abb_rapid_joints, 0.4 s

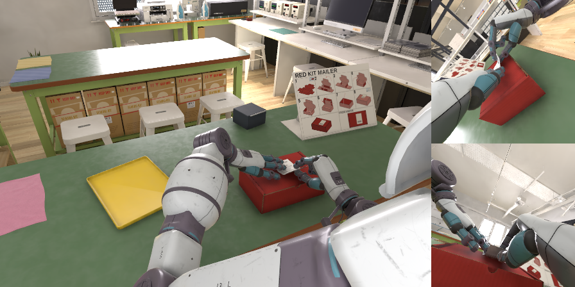R joints 7 15 -24 122 -86 -35 96, 594 -116 112, 88 -1 -47, 46 -20 87, 0, tips 22 47 153, 25 69 154, 9 56 79. L joints 59 31 -45 97 75 -65 -61, 683 13 48, 22 -15 -96, 10 99 -13, 37, tips 72 -128 91, 37 -180 117, 6 -190 125. Torso joints 466. Base. Camera 54 486 685, 75 -41 -53, -48 -88 -1
T_ROB_R: MoveAbsJ [6.6,14.5,-23.8,121.6,-86.3,-34.7,96.1], vmax, fine, tool0;
T_ROB_R: g_MoveTo 0.0;
T_ROB_R: Set_thumb [21.7,47.5,153.0];
T_ROB_R: Set_index [25.3,68.5,154.4];
T_ROB_R: Set_middle [8.7,55.6,79.0];
T_ROB_L: MoveAbsJ [58.9,30.8,-44.7,96.6,75.1,-64.7,-61.3], vmax, fine, tool0;
T_ROB_L: g_MoveTo 36.7;
T_ROB_L: Set_thumb [72.4,-127.9,91.4];
T_ROB_L: Set_index [37.0,-179.7,116.6];
T_ROB_L: Set_middle [6.4,-190.2,125.3];
Set_torso [466.3];
Set_base [0.0,0.0,0.0];

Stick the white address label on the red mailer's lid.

T_ROB_R: MoveAbsJ [6.3,14.5,-23.6,122.7,-85.2,-34.6,94.8], vmax, fine, tool0;
T_ROB_R: g_MoveTo 20.1;
T_ROB_R: Set_thumb [21.5,27.2,151.8];
T_ROB_R: Set_index [22.7,84.2,154.5];
T_ROB_R: Set_middle [8.7,54.4,87.5];
T_ROB_L: MoveAbsJ [59.5,30.7,-45.9,96.7,72.8,-65.4,-60.0], vmax, fine, tool0;
T_ROB_L: g_MoveTo 20.8;
T_ROB_L: Set_thumb [72.2,-128.0,91.3];
T_ROB_L: Set_index [39.7,-171.0,125.6];
T_ROB_L: Set_middle [6.5,-186.2,129.3];
Set_base [0.1,0.0,0.0];
